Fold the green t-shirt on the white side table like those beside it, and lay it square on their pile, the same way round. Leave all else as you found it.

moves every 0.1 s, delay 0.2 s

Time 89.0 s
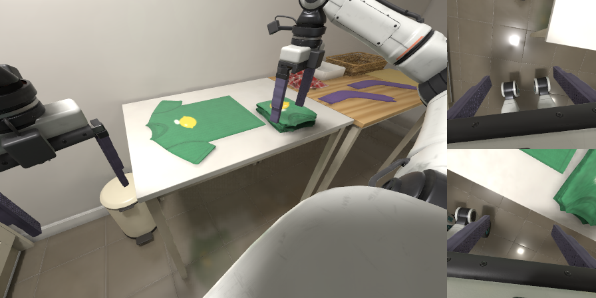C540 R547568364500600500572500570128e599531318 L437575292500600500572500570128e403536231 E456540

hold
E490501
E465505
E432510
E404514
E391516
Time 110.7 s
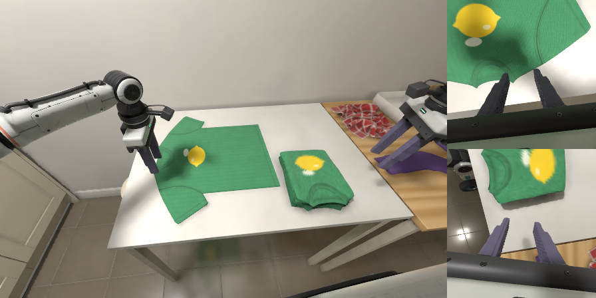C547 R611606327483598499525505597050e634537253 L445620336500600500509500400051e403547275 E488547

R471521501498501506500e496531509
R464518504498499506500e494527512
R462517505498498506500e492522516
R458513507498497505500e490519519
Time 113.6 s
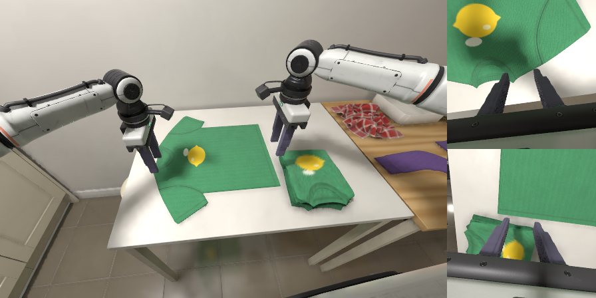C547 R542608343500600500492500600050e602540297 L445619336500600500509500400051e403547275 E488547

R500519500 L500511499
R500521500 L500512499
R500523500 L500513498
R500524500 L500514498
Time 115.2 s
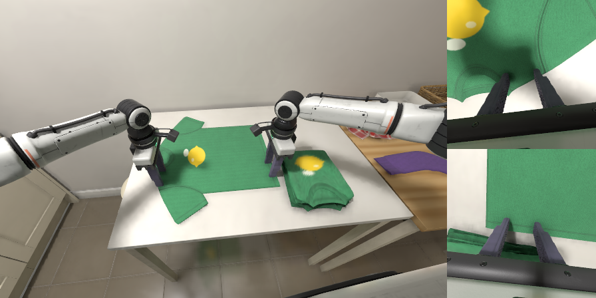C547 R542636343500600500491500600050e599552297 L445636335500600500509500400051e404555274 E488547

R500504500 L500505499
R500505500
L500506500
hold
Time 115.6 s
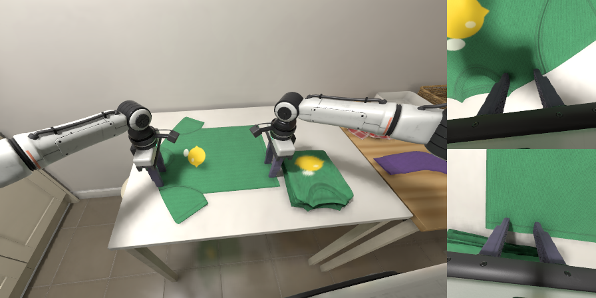C547 R542637344500600500491500600050e599552298 L445637335500600500509500400050e404556274 E488547

hold
R500504500 L500504499
R500503500500500500494 L500503499500500500494
R500502500
L500503500499500500494
hold
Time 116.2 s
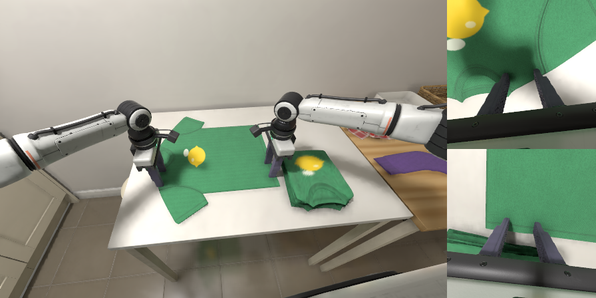C547 R542637343500600500491500600050e599552298 L445637335500600501509501400051e403556274 E488547

hold
hold
R500503500499500500495 L500503499500500500495
hold
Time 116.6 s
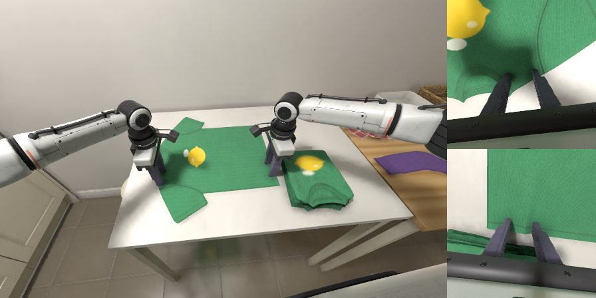C547 R542637344500600501491499600044e599552298 L445637335500600500509500400045e404556274 E488547

L499503499499500500494
hold
hold
L500503499500500500500
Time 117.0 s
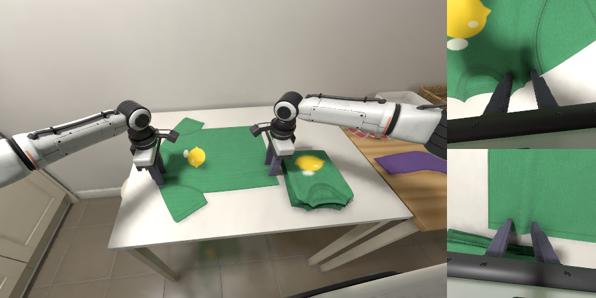C547 R542637344500600500491500600039e599552298 L445637335500600500509500400039e404556274 E488547

R500502500500501500495 L500503499500500500496
hold
hold
hold
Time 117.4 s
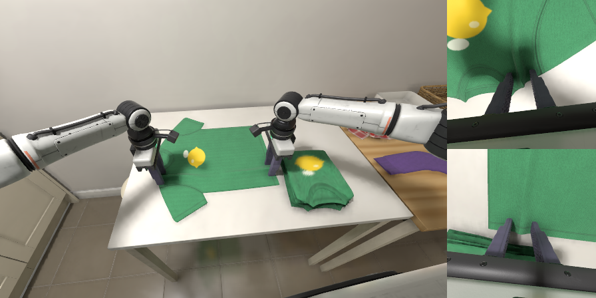C547 R542637344500600500492500600034e599552298 L445637335500600501509501400035e403556274 E488547

R501503499500500500495 L499503499499500500494
hold
hold
hold
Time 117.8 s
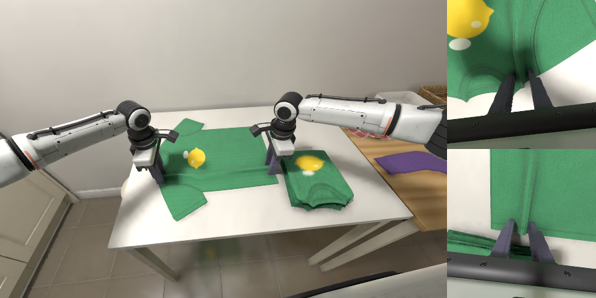C547 R542637344500600501492499600029e599552298 L445637335500600500509500400029e403556274 E488547

R501503499499500500495 L499503499500500500495
hold
hold
hold
R501502500500500500495 L500503500499500501495
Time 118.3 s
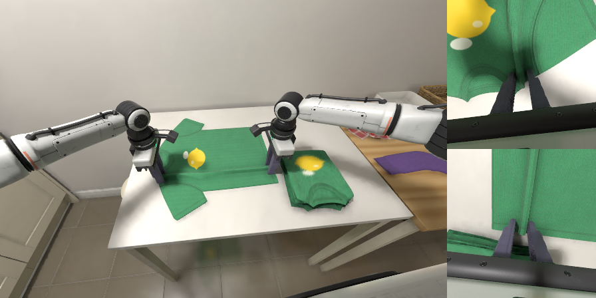C547 R542637344500600500492500600024e599552298 L445637335501600501509501400024e403556273 E488547

hold
hold
hold
R501503500500500500494 L500503499500500500495
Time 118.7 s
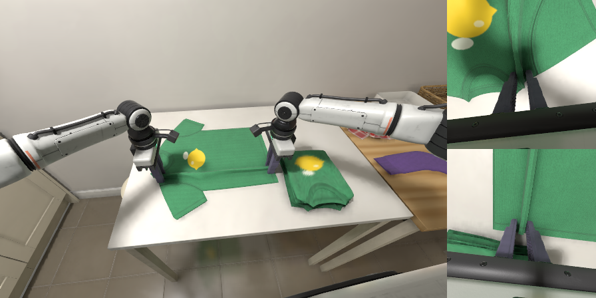C547 R542637344500600500492500600019e599552298 L445637335500600500509500400019e404556274 E488547

hold
hold
hold
R501503499499500499496 L499503499499500500495
hold
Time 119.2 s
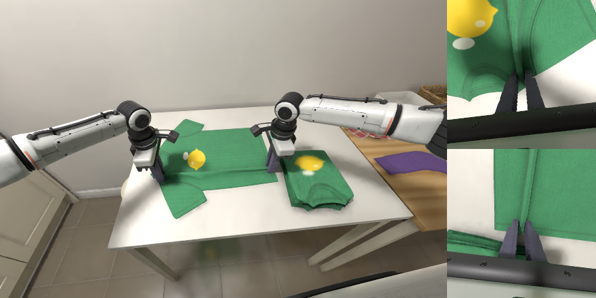C547 R542637344500600501492499600014e600552298 L445637335500600501509501400015e403556274 E488547

hold
R500503500500500500500
R500503500500500500497 L500503499499500500497
hold
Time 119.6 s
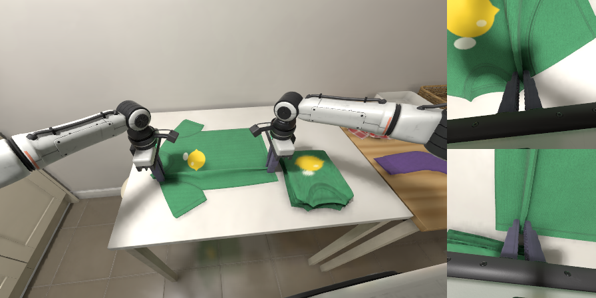C547 R542637344500600500492500600010e599552298 L445637335500600501509501400009e403556274 E488547

R501503499 L500503499500500500503
hold
R501503499499500500495 L499503499499500500495
hold
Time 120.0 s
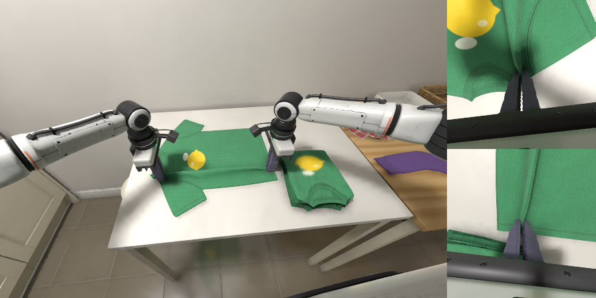C547 R542637344500600501492499600006e599552298 L445637335500600501509501400006e403556273 E488547

hold
R501503499500500500500
hold
hold
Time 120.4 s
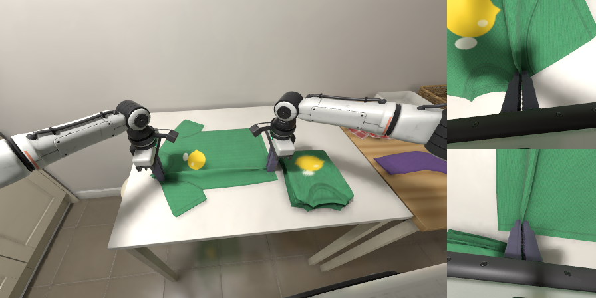C547 R542637344500600500491500600003e599552298 L445637335501600500509500400004e403556274 E488547

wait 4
R501502500 L500502500
R501498500 L499499500
R501494500 L499494500
R500489501 L499489501
R499486502 L500486502
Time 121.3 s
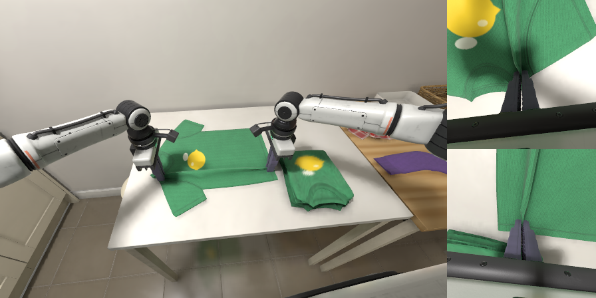C548 R542636343500600500491500600003e600552297 L445636335500600500509500400004e403555273 E488547

R500484502 L500485502
R500484502 L499483502
R500483502 L499482502
R500482502 L499482502
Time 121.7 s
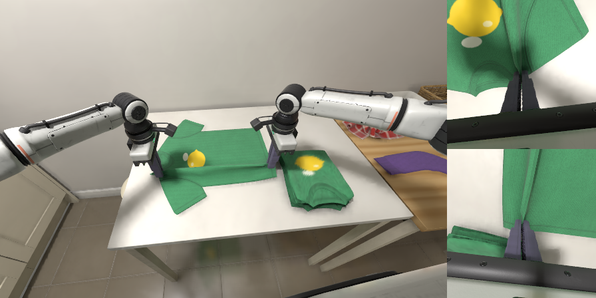C548 R542630344500600500491500600003e600549297 L445630335500600500509500400004e403552274 E488547

R500481502 L499481502e499488501
R500481502 L499481502e499488501
R499481502 L498482502e500489502
R499482502e498491502 L499482502
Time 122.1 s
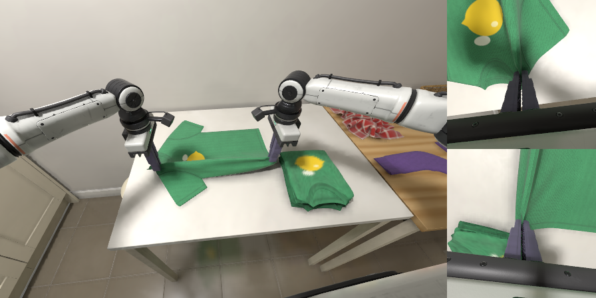C547 R542622345500600500491500600003e600546298 L445622336500600500509500400004e402548274 E488547

R500482502e498490502 L499482502
R500483502e498491502 L499483502
R500486502 L499485502
R500486502 L500485502
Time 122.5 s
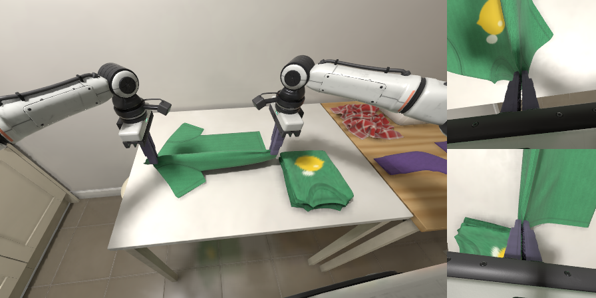C547 R542614346500600500491500600003e600543298 L444614337500600500509500400004e402544275 E488547

R500487501500499500500 L500488501
R500490501 L499490501
R500495501
L500498500
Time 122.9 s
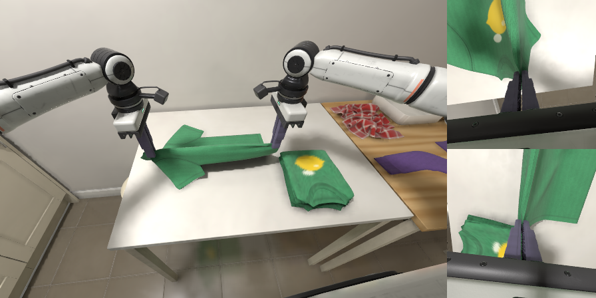C547 R542608346500600500491500600003e600540298 L444608338500600500509500400004e403541275 E488547

hold
L500500500
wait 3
R500498500 L500498499
R500490500501499500500 L500490496501498501500
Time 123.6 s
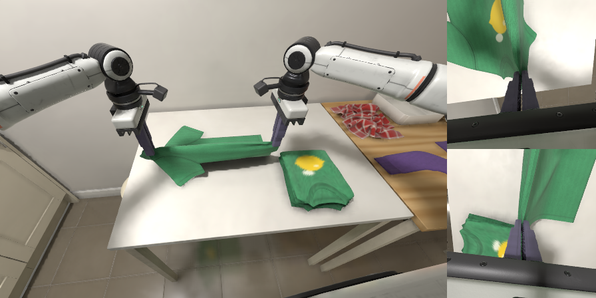C547 R542607347500600500491500600003e600540298 L444607338500600500509500400004e403541275 E488547

R500480500502498500500 L501480493502497501500
R500475500502497500500 L501475491503497500500
R500475501502497500500 L501475491503497500500
R500476501502497500500 L501476491502497501500
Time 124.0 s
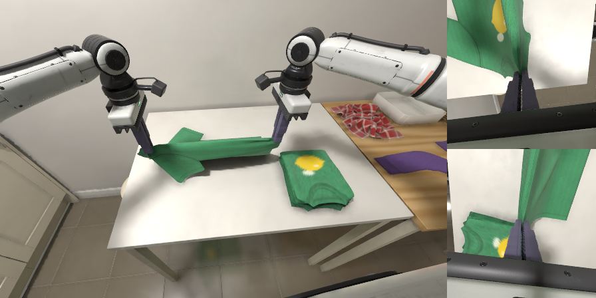C547 R542600347500600503488497599003e600538298 L444600335500600503512503401004e400538273 E488547

R499476501503497501500 L501476491502497501500
R500475501503497501500 L501476491502497500500
R500476500502497500500 L501475491502497500500
R499476501502497500500e499486499 L501476491502497500500
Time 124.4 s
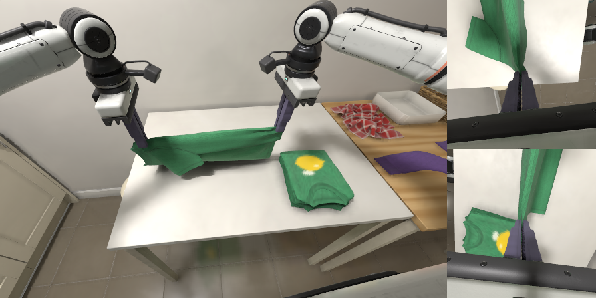C547 R541589347498600507484493598003e601534297 L445589331499600507516507402004e396533271 E488547

R499476501503497500500e500487498 L501476491502497501500e496485495
R500475501503497500500 L501476491502497501500
R500475501503497500500 L501475491502497501500
R499475501502497501500 L501476491502497500500
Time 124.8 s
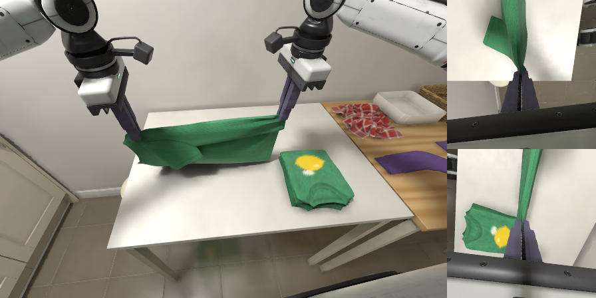C547 R541578348498599510479489597003e601529297 L445578327497599511521511403004e395527269 E488547

R499477500502497501500 L501477491502497500500
R500484500502498500500 L502483491502497500500
R500490501502497500500 L503490491501497501500
R499492501501496500500 L503492490501497501500
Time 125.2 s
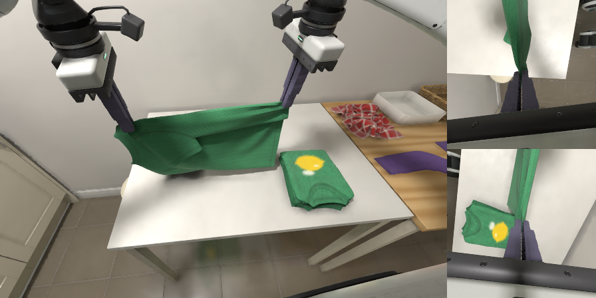C547 R541569348497599514476486596003e601526296 L446569323497599514525514404004e394523267 E488547

R499491501501496501500 L504491489501496501500e498486494
R499490501502496501500 L505490487502495501500e498481492
R499489501503495501500 L506489485502495500500e498485493
R499489501503494501500 L506489484501495500500
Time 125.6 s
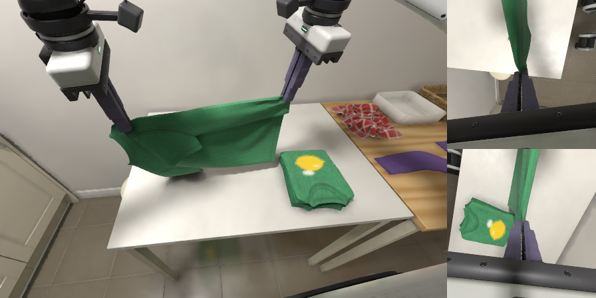C547 R541565348495599515470484594003e601525296 L448565319494599516530517406004e393518265 E488547

R498488501502494501500 L505488484501494501500
R498488501502494501500 L506487483502494501500e501485494
R498487501502495501500 L506487483502495501500e501479490
R499487500502495501500 L506487483502494501500
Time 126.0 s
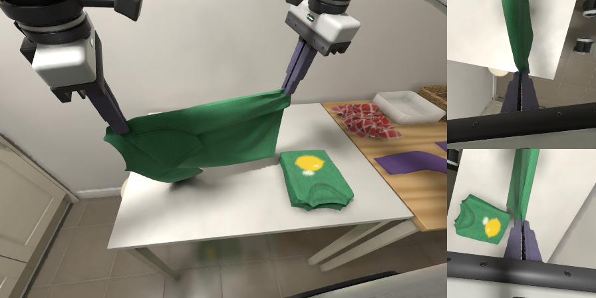C548 R540560349492598518462480590003e601524295 L450560311492598518537520409004e393513262 E488547

R498488501502494500500 L506488484501494501500
R499489501502494500500 L505489484501495501500e502484492
R499489501502495501500 L505489485501495500500e502480489
R499489500502495501500 L505489486502495500500e503484491
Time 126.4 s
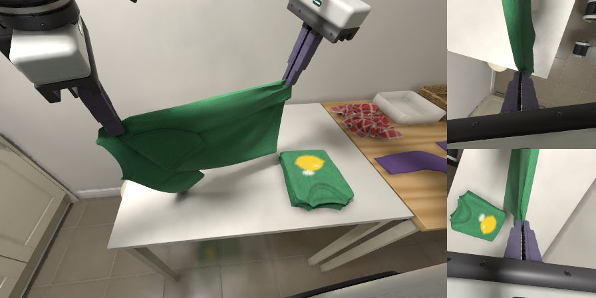C548 R539555349490597520455477586003e601522295 L453555304489597520544523413004e394505259 E488547

R499490501502496501500 L505490487501496501500e503489494
R498492501501496500500 L504492489501496501500
R499493501501497500500 L503493491501497500500
L501496495501498500500
